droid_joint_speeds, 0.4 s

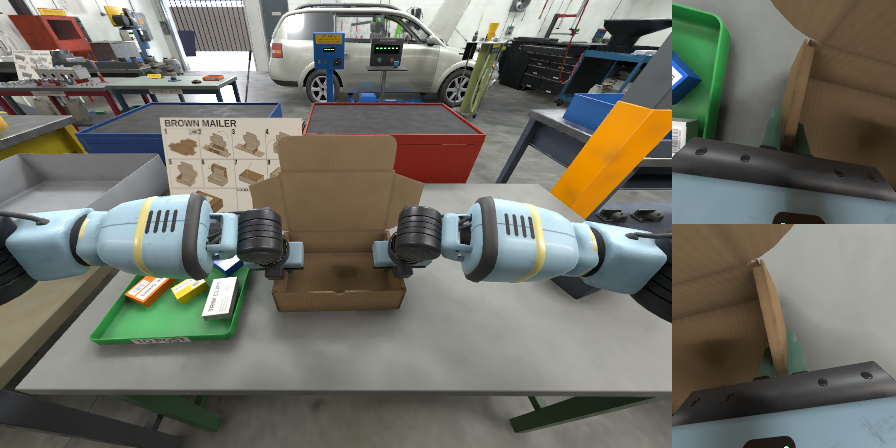R joints 114 35 -96 107 60 -76 76, 561 -131 23, 39 1 -92, 3 -100 0, 9. L joints 120 32 -103 107 62 -74 83, 557 124 23, 40 1 -92, 3 -100 0, 9. Torso joints 359. Base. Head 0 41. Camera 216 2 468, 75 0 -66, 0 -100 0

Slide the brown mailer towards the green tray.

[0.00, -0.01, 0.00, -0.02, 0.00, 0.00, 0.00, 1.00, 0.00, 0.01, 0.00, -0.01, 0.00, 0.01, -0.01, 1.00, 0.000, 0.028, 0.023, 0.001, 0.00, 0.00]
